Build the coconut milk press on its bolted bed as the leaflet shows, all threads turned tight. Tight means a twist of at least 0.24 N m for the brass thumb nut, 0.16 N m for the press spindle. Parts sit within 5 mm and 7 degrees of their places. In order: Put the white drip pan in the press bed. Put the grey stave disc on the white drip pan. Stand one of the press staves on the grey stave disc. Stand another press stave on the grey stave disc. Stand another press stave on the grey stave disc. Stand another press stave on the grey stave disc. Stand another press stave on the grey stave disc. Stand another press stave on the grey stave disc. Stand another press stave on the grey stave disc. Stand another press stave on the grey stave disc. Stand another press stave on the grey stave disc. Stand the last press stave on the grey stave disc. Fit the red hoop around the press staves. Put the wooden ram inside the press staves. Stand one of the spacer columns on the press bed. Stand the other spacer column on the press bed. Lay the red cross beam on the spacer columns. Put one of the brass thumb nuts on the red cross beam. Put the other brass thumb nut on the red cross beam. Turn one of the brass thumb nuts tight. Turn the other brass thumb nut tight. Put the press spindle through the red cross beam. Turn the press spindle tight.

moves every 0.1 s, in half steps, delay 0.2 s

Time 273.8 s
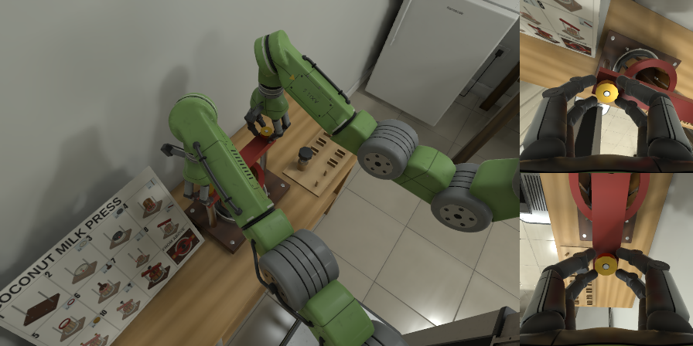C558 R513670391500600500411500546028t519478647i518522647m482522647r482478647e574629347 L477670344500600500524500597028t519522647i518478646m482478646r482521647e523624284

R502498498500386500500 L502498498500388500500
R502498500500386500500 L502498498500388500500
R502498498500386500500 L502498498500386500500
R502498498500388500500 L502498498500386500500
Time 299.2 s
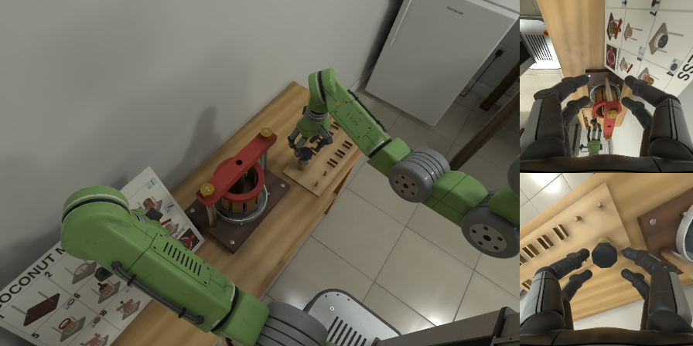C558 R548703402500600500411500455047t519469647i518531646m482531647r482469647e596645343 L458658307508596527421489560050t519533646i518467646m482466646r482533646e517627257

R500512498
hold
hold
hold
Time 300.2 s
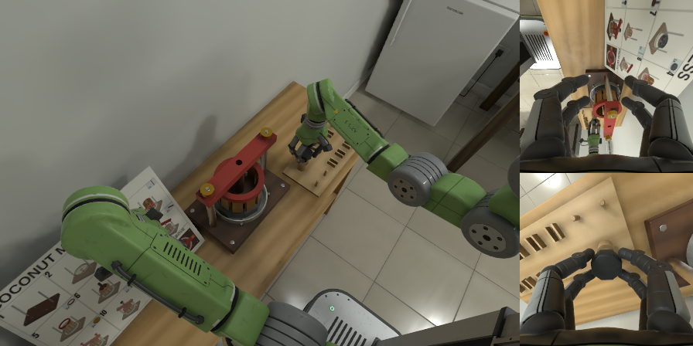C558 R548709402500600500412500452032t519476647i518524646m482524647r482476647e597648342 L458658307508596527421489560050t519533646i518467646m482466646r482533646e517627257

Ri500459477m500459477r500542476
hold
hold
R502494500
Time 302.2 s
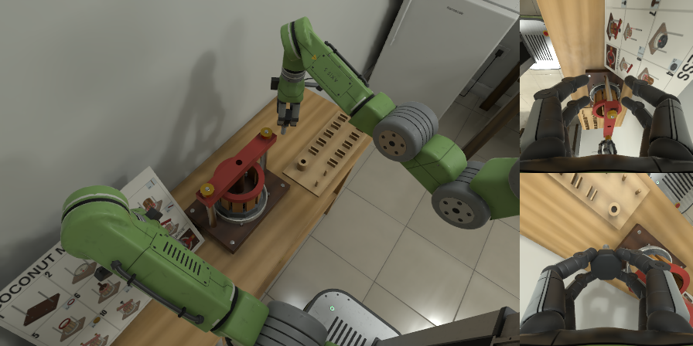C558 R527672409500600500506500400026t520480645i518521645m482520645r482479645e580621354 L458658307508596527421489560050t519533646i518467646m482466646r482533646e517627257

R451450491502424500500e462470512
R452452483502424502500i501459476m501461477r501541476e465468507
R454456473500426502500i501459476m501461477r501541476e467472498
R456460464500424500500i501459477m501461478r501541476e468472494
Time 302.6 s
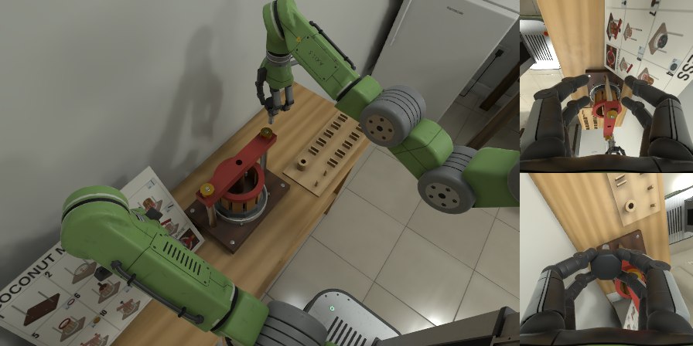C558 R516661409500600500556500417026t520480645i518521645m482520645r482479645e572614358 L458658307508596527421489560050t519533646i518467646m482466646r482533646e517627257

R458466453500424500500i501459477m501461478r501541476e473480485
R460470445500424502500i501459476m501461477r501541476e477488478
R467478437500426502500i502459476m502461477r502541476e480496473
R472480432500426500500i502459476m502461477r502541476e483498469
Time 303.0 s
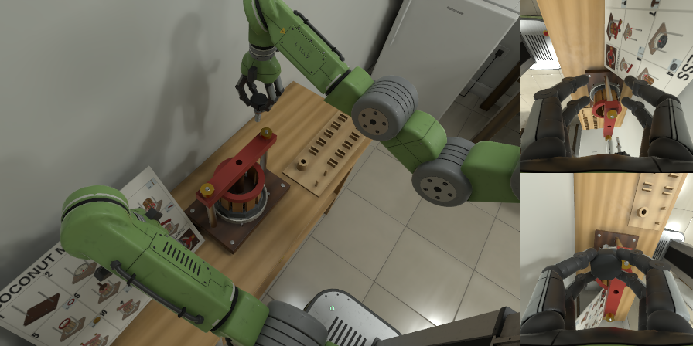C558 R506653402500600500591500459026t520480645i518521645m482520645r482479645e566608356 L458658307507596527421489560050t519533646i518467646m482466646r482533646e517627257

R477486425500426500500i502459477m502461478r502541476e485502466
R478490421500424500500t498528486i502459477m502461478r502541476e489502464
R481494416500426500500i502459476m502461477r502541476e494504460
R485496415500430500500i502459476m502461477r502541476
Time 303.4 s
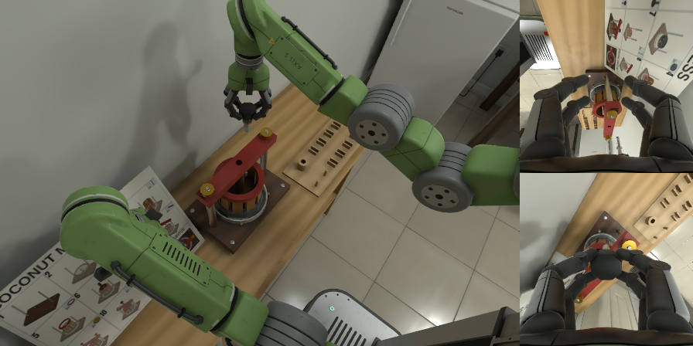C558 R500650389500600500599500511026t520480645i518521645m482520645r482479645e563608349 L458658307508596527421489560050t519533646i518467646m482466646r482533646e517627257

R491498426500442500500i502459476m502461477r502541476
R494502442498456500500i502459477m502461478r502541476e501504473
R499510465498474500500i502459477m502461478r502541476e497514486
R501518484i502459476m502461477r502541476e495520495 Le496500503
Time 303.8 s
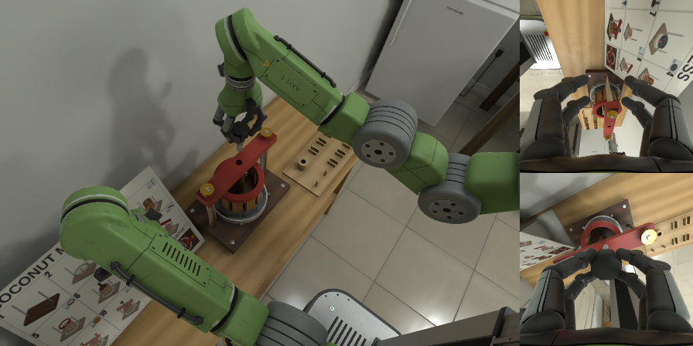C558 R496649372499600501582500557026t520480645i518521645m482520645r482479645e564609340 L458658307508596527421489560050t519533646i518467646m482466646r482533646e517627257

R503514495500498500500i502459476m502461477r502541476
Ri502459476m502461477r502541476
R504496501500500500500i502459476m502461477r502541476
R504496499i502459476m502461477r502541476
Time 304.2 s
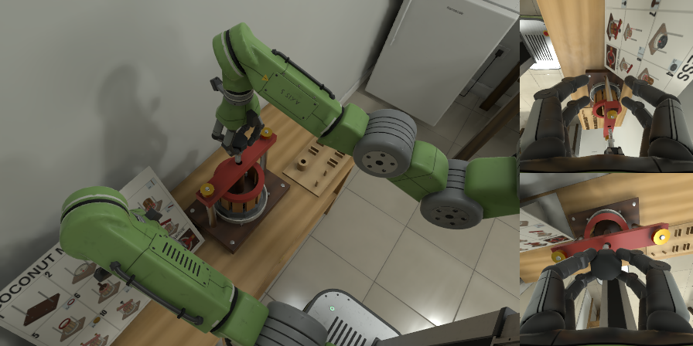C558 R495652367500600500575500566026t520480645i518521645m482520645r482479645e564612338 L458658307508596527421489560050t519533646i518467646m482466646r482533646e517627257

Ri502459477m502461478r502541476
Ri502459476m502461477r502541476
Ri502459476m502461477r502541476
Ri502459476m502461477r502541476
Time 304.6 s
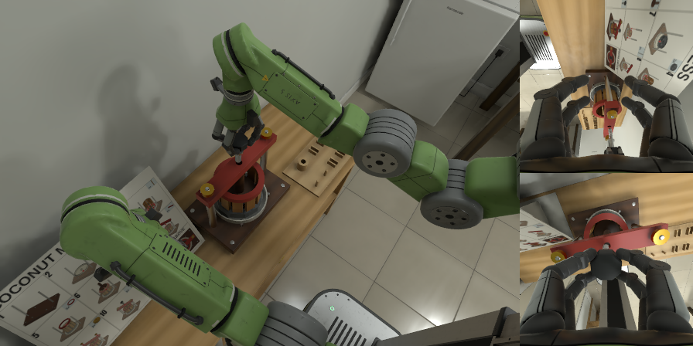C558 R495652367500600500575500566026t520480645i518521645m482520645r482479645e564612338 L458658307508596527421489560050t519533646i518467646m482466646r482533646e517627257

Ri502459476m502461477r502541476
Ri502459476m502461477r502541476
Ri503459476m503461478r502541476
R504498501i503459476m503461478r503541476
Ri503459476m503461477r503541476
Ri503459476m503461477r503541476
Ri503459476m503461478r503541476
Ri503459476m503461478r503541476
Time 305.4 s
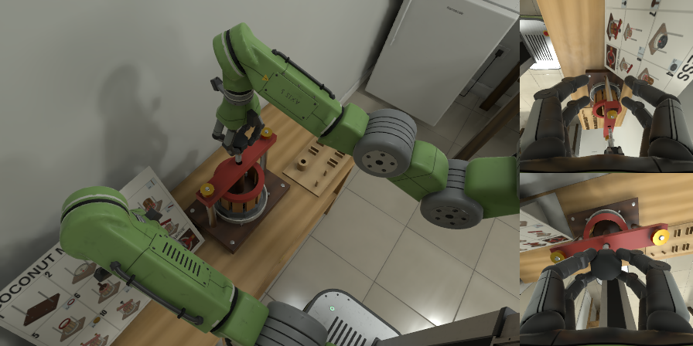C558 R496652368500600500575500566026t520480645i518521645m482520645r482479645e564612338 L458658307508596527421489560050t519533646i518467646m482466646r482533646e517627257

R504500499i503459476m503461478r503541476
R506506499i503459476m503461478r503541476
R506510501500502500500i503459476m503461478r503541476
R504510501500508500500i503459476m503461478r503541476
R504508499500516500500i503459476m503461478r503541476
R504506499500524500500i503459476m503461478r503541476
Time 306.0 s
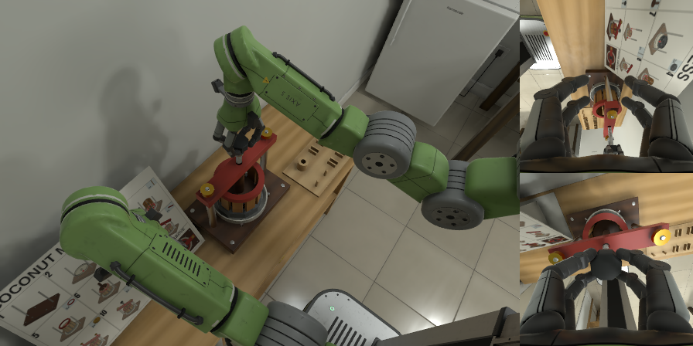C558 R496654368500600500576500565026t520480645i518521645m482520645r482479645e564613338 L458658307508596527421489560050t519533646i518467646m482466646r482533646e517627257

R504504499500522500500i503459476m503461478r503541476
Ri503459476m503461478r503541476
Rt497528486i503459476m503461478r503541476
Ri503459476m503461478r503541476
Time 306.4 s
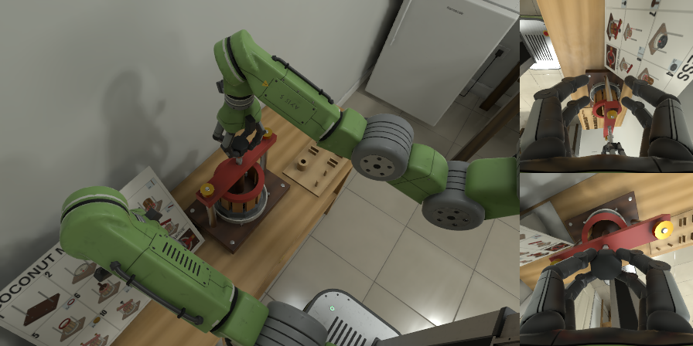C558 R496656368500600500584500554026t520480645i518521645m482520645r482479645e564615338 L458658307508596527421489560050t519533646i518467646m482466646r482533646e517627257

Ri503459476m503461478r503541476
R502504500i503459476m503461477r503541476
R502514500i503459476m503461477r503541476
R504522497i503459476m503461478r503541476
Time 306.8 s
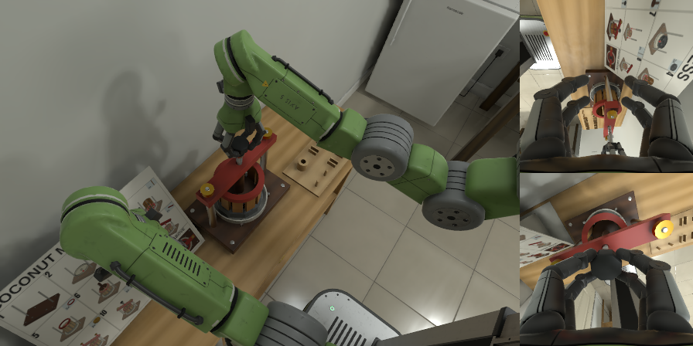C558 R496656368500600500584500554026t519479645i518521645m482520645r482479645e564615338 L458658307508596527421489560050t519533646i518467646m482466646r482533646e517627257

R504524499i503459476m503461478r503541476
R502518500500504502500i503459476m503461478r503541476
R502510500500510500500i503459476m503461477r503541476
R502502498500518500500i503459476m503461478r503541476
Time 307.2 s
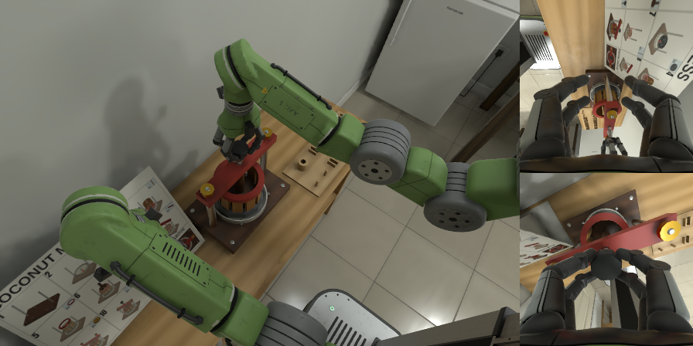C558 R496660368500600500584500554026t519479645i518521645m482520645r482479645e564619338 L458658307508596527421489560050t519533646i518467646m482466646r482533646e517627257

R502502500500528500500i503459476m503461478r503541476
R502502500498552500500i503459476m503461477r503541476e500500502
R502502500498582500500i503459476m503461478r503541476
R502502500500604500500i503459476m503461478r503541476e496502501
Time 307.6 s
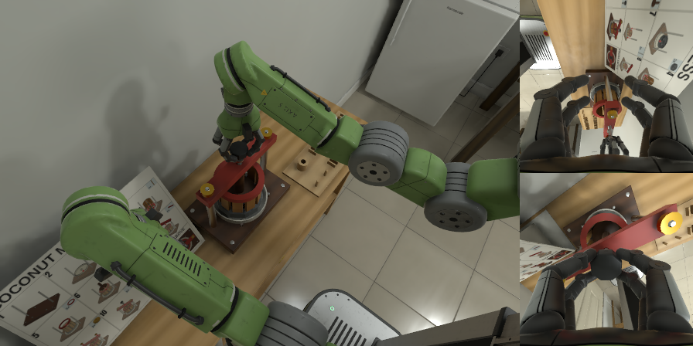C558 R496661368500600500592500540026t519479645i518521645m482520645r482479645e564620338 L458658307508596527421489560050t519533646i518467646m482466646r482533646e517627257

R502502500500612500500i503459476m503461477r503541476e498504500
R502502500500614500500i503459476m504461477r503541476e498504500
R502502500500614500500i503459476m504461477r503541476e498504500
R502502500500612500500i503459476m504461478r503541476e498502500
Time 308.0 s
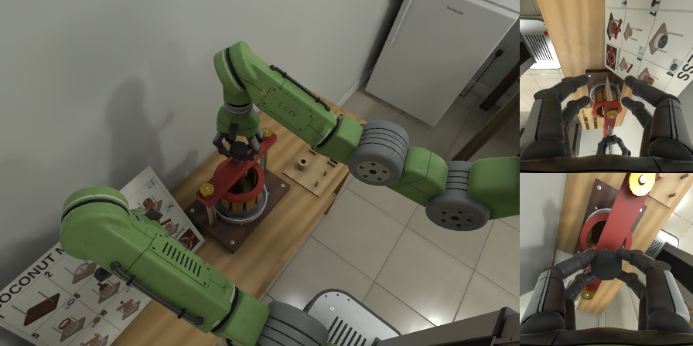C558 R496661368500600500595500468026t519479645i518521645m482520645r482479645e564620338 L458658307508596527421489560050t519533646i518467646m482466646r482533646e517626257

R502502500500612500500i503459476m504461478r503541476e498502500
R502502500500614500500i503459476m504461478r503541476e498504500
R502502500500614500500i503459476m504461478r503541476e500502500
R504502499500612500500i504459476m504461478r504541476e498502500
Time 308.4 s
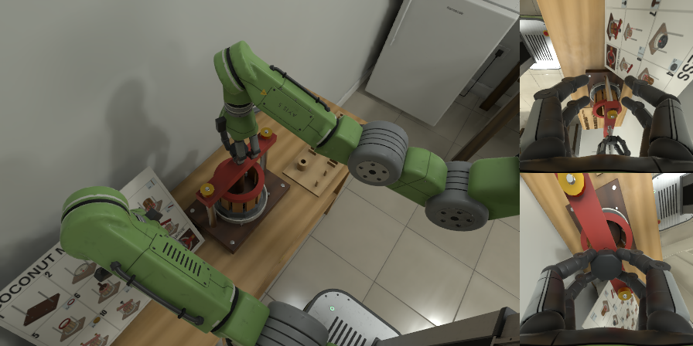C558 R496661368500600500542500409026t519479645i518521645m482520645r482479645e563620338 L458658307508596527421489560050t519533646i518467646m482466646r482533646e517627257

R504502499500612500500i504459476m504461478r504541476e500502500
R504502499500614500500i504459476m504461478r504541476e498504500
R504502499500614500500i504459476m504461478r504541476e498502500
R504502497500612500500i504459476m504461478r504541476e498502500
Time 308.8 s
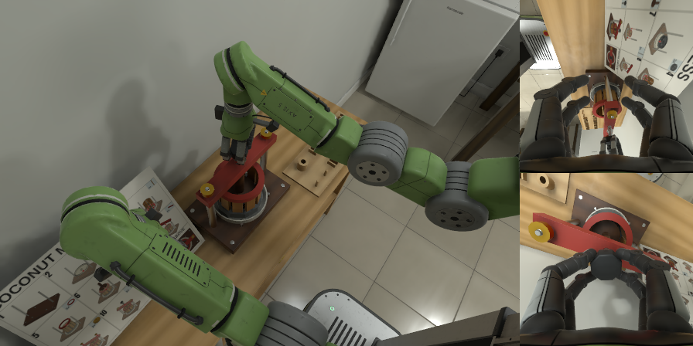C558 R495661368500600500463500407026t519479645i518521645m482520645r482479645e564621338 L458658307508596527421489560050t519533646i518467646m482466646r482533646e517627257

R504502497500612500500i504459476m504461478r504541476e498502500
R504502497500612500500i504459476m504461478r504541476e496504501
R504502497500614500500i504459476m504461478r504541476e496502503
R504502497500614500500i504459476m504461478r504541476e498500502
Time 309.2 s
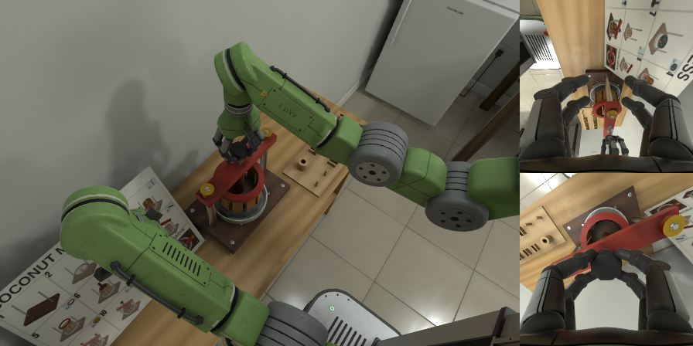C558 R496661368500600500407500462026t519479645i518521645m482520645r482479645e564621338 L458658307508596527421489560050t519533646i518467646m482466646r482533646e517627257

R502502498500612500500i504459476m504461478r504541476e498500502
R502502498500612500500i504459476m504461478r504541476
R504502497500612500500i504459476m504461478r504541476e496514503
R502502498498614500500i504459476m504461478r504541476
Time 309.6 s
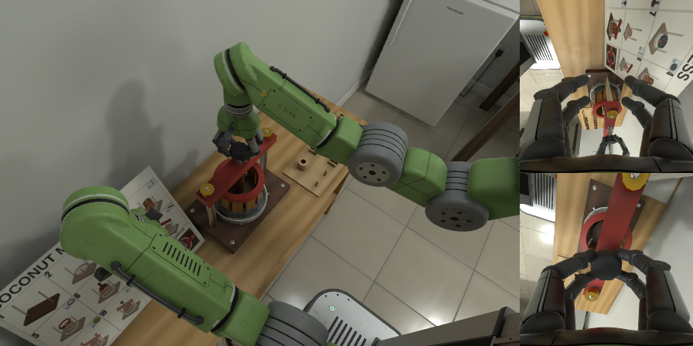C558 R496661368500600500413500550026t519479645i518521645m482520645r482479645e563621338 L458658307508596527421489560050t519533646i518467646m482466646r482533646e517627257

R502502498498614500500i504459476m504461477r504541476
R504500497500588500500i504459476m504461478r504541476
R502500498500546500500i504459476m504461478r504541476
Ri504459476m504461478r504541476
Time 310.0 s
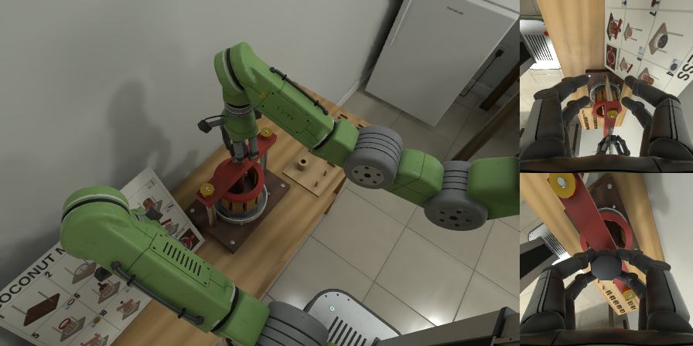C558 R496662368500600500466500594026t519479645i518521645m482520645r482479645e563624339 L458658307508596527421489560050t519533646i518467646m482466646r482533646e517627257

Ri504459476m504461478r504541476
Ri504459476m504461478r504541476
R502498500500500500500i504459476m504461478r504541476
Ri504459476m504461478r504541476
Ri504459476m504461478r504541476
Ri504459476m504461478r504541476
Rt499518493i503473488m503474489r503527488
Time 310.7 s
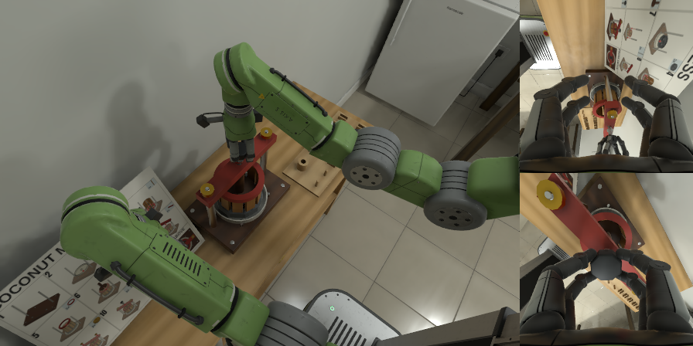C558 R496662368500600500477500597026t519479645i518521645m482520645r482479645e562625339 L458658307508596527421489560050t519533646i518467646m482466646r482533646e517627257

R504500499500498500500t500503499i500495499m501495499r501505499
R504502499500496500500t500499500i500501500m500501500r500499500
R504502499500494500500t499499500i500501500m500501500r500499500
R504502499500490500500t499498500i500501500m500501500r500499500
R504502499500482500500i500501500m500501500r500499500
R502502500500462500500t500494500i500505500m500507500r500494500
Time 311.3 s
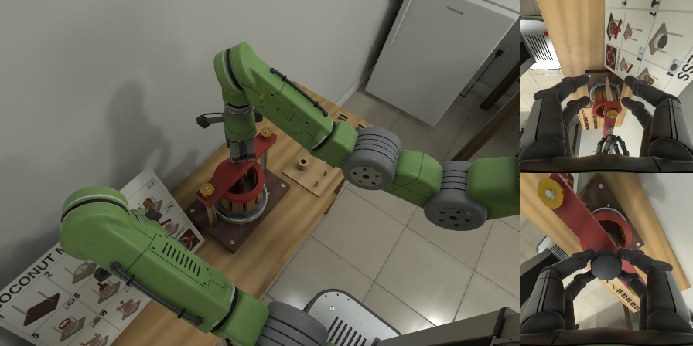C558 R496662368500600500475500597031t519477646i518524646m482523646r482477646e562625339 L458658307508596527421489560050t519533646i518467646m482466646r482533646e517627257

R502500500500430500500t500492500i500507500m500509500r500493500
R504498499500404500500t500493501i500506501m500508501
R504498499500394500500t500498501i500503501m500503501
R504498499500392500500r500499501
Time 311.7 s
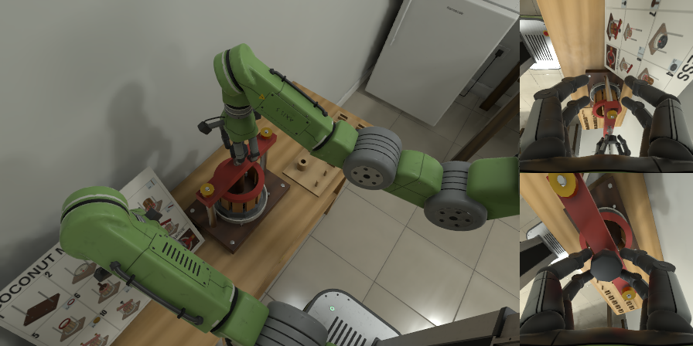C558 R495662368500600500449500586042t519471646i518528646m482528646r482472646e563624338 L458658307508596527421489560050t519533646i518467646m482466646r482533646e517627257

R504496499500392500500m500499500
R502496500500392500500
R502498500500392500500
R502498500500392500500
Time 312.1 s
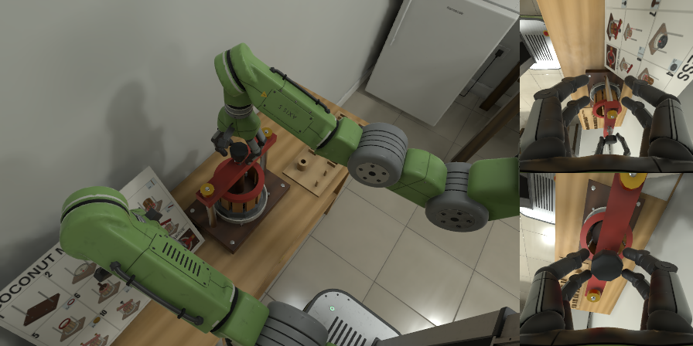C558 R496662368500600500403500526047t519469647i518531647m482532647r482469647e564621338 L458658307508596527421489560050t519533646i518467646m482466646r482533646e517627257

R504498499500392500500
R504496499500392500500e500488502
R504498499500392500500
R502498500500392500500e498496502
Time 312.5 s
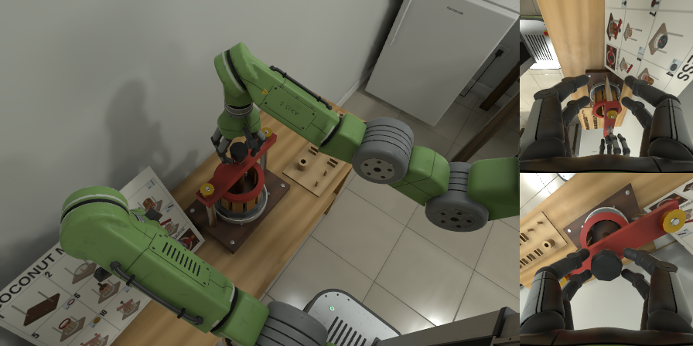C558 R496662368500600500413500450047t519469647i518531647m482531647r482469647e565617337 L458658307508596527421489560050t519533646i518467646m482466646r482533646e517627257

R502498500500392500500e498502502
R504498499500392500500e496506503
R504498499500392500500e496506503 Le496498503
R504498499500394500500
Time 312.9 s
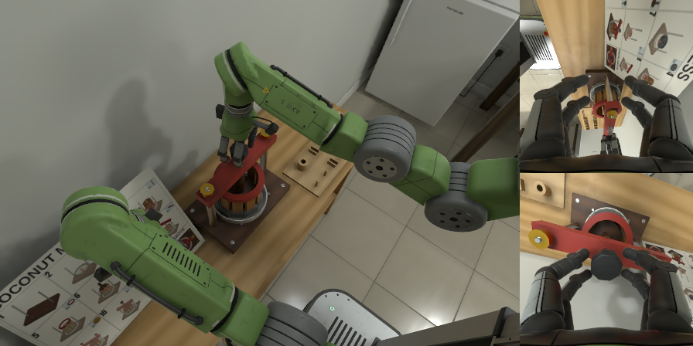C558 R496662368500600500473500404047t519469647i518531647m482531647r482469647e565616337 L458658307508596527421489560050t519533646i518467646m482466646r482533646e517627257

R502498500502394500500
R502498500500392500500
R504498499500392500500
R504496501500392502500
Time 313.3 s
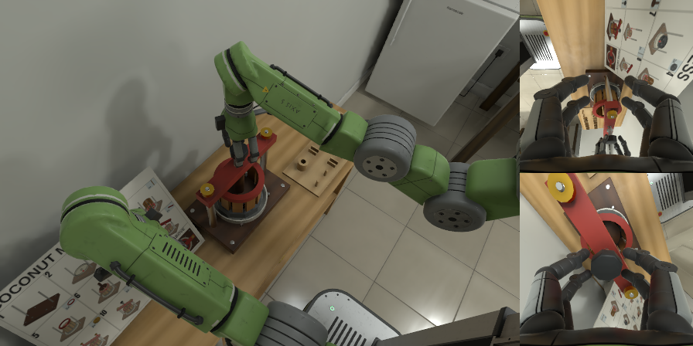C558 R496661368500600500548500412047t519469647i518531647m482531647r482469647e565615337 L458658307508596527421489560050t519533646i518467646m482466646r482533646e517627257

R504498499500392502500
R502498500500392500500
R502498500500392500500
R504498499500392500500
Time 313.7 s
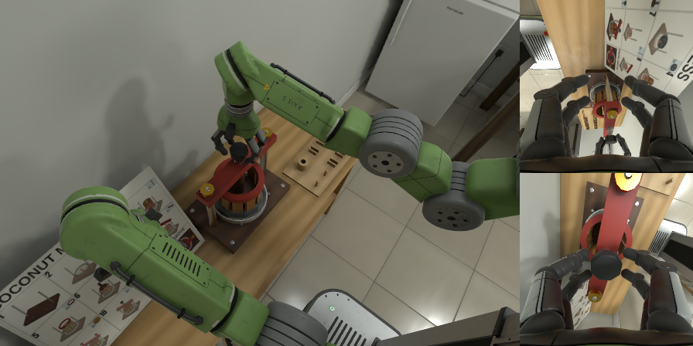C558 R496661368500600500596500471047t519469647i518531647m482531647r482469647e566611337 L458658307508596527421489560050t519533646i518467646m482466646r482533646e517627257

R504498499500392500500
R504498499500392502500
R504498499500392502500
R504498499500392500500
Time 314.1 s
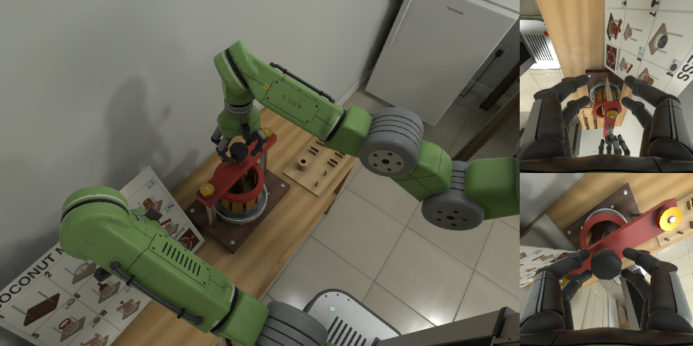C558 R496661368500600500589500546047t519469647i518531647m482531647r482469647e566610337 L458658307508596527421489560050t519533646i518467646m482466646r482533646e517627257

R502498500500392500500
R502500500500408500500
R502500500500448500500
hold
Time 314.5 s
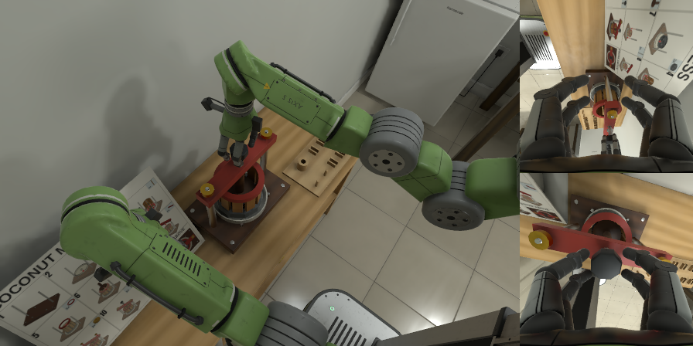C558 R496661368500600500531500595047t519469647i518531647m482531647r482469647e566610337 L458658307508596527421489560050t519533646i518467646m482466646r482533646e517627257

hold
R504498499t500502500i500498500m500498500r500502500e498506502
R504498499500502502500t500508500i500492500m500493500r500508500e496512503 Le496500503
R504498499500504500500t500508500i500492500m500492500r500508500
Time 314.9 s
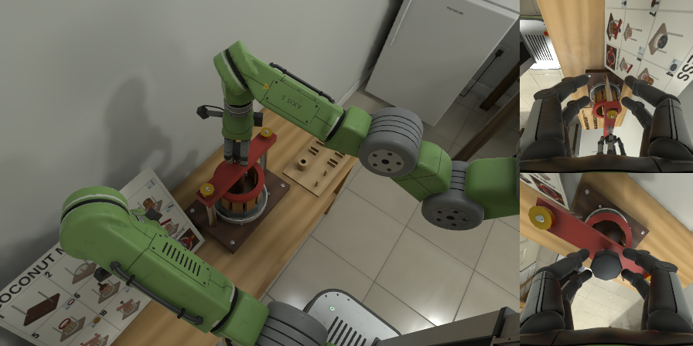C558 R496661368500600500508500600047t519469647i518531647m482531647r482469647e566610337 L458658307508596527421489560050t519533646i518467646m482466646r482533646e517627257

R504498501500504500500t500509498i500487497m500487497r500513497
R504498499500512500500t500502500i500498500m500498500r500502500
R504500499500526500500t500504499i500495499m500496499r500505499
R502500500500558500500t500517494i500478492m500479492r500523491
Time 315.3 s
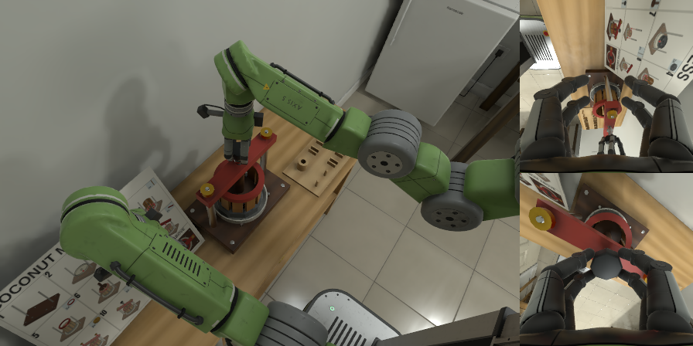C558 R496661368500600500510500599031t519477647i518524646m482523646r482477647e566612337 L458658307508596527421489560050t519533646i518467646m482466646r482533646e517627257

R502500500500592500500t500528488i500462481m500463482r500538481
R504498499500610500500t499531484i500457475m500458476r500543475
R504498501500614500500t499529486i500458477m500460478r500541477
R504498501500616500500t499527487i500461479m500462480r500538479
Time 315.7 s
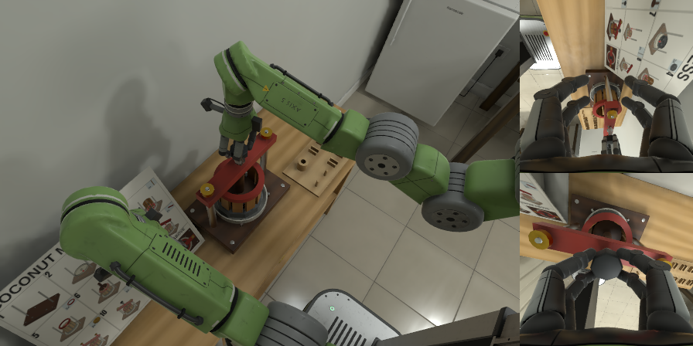C558 R496661368500600500548500588027t519479646i518522646m482521645r482479646e565614337 L458658307508596527421489560050t519533646i518467646m482466646r482533646e517627257

R504498501500614500500t499526488i500463481m500464482r500537481
R504498501500614500500t499525489i500464482m500465483r500535482e493516504 Le496498503
R504498501500614500500t499524489i500465483m500466484e496504501
R504498499500614500500i500466483m500467484r500534483
